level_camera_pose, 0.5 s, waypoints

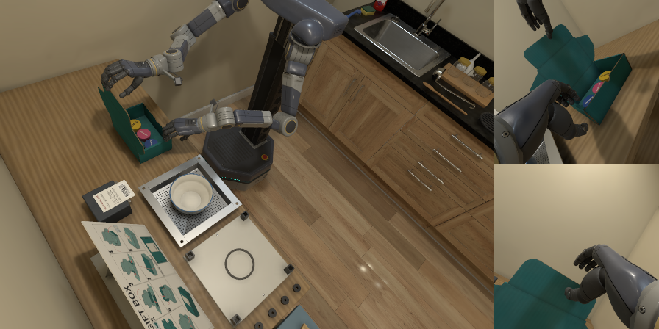R -295 738 731, -61 59 -52, -45 -81 -39, 51, tips 15 14 125, 21 79 126, 4 80 125, -13 81 122, -27 82 109. L -101 938 726, -39 92 -3, 92 39 8, 51, tips 15 -14 124, 21 -80 125, 4 -80 125, -13 -80 121, -28 -82 109. Base. Camera 1814, 17 82 55, 98 -21 0
R426684433439559448455419461051t500500500i500500500m500500500r500500500l500500500 L475734432461592497592539508051t500500500i500500500m500500500r500500500l500500500 B500500500

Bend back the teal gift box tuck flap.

R425685432438559447456419461046t500504500i500496500m500496500r500495499l500495500 L473735432459591497591541507051r500499500
